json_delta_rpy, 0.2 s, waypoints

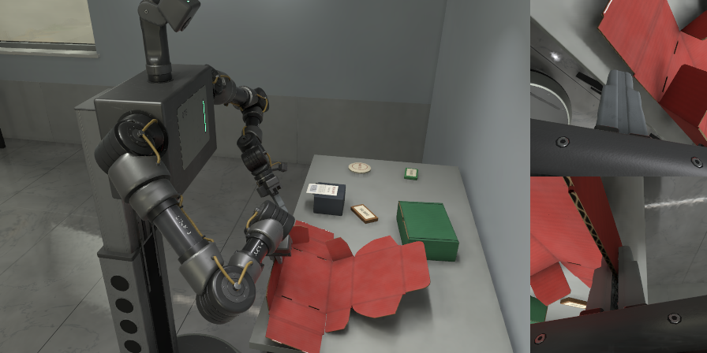R 363 -29 101, 10 50 -86, -99 -1 -12, 3. L 333 249 96, 55 -30 -78, 41 -71 57, 0. Base. Camera 566 -1096 935, -19 87 -46, 98 21 -2

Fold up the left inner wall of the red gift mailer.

{"right": {"position": {"x": 3.2, "y": 0.1, "z": 11.0}, "rotation": {"roll": 0.5, "pitch": -2.0, "yaw": -0.2}, "grip": 0.00}, "left": {"position": {"x": -3.7, "y": 6.3, "z": -7.7}, "rotation": {"roll": 1.7, "pitch": -6.5, "yaw": -3.3}}, "base": {"forward": 0.2, "left": 0.0, "turn_left": 0.0}}
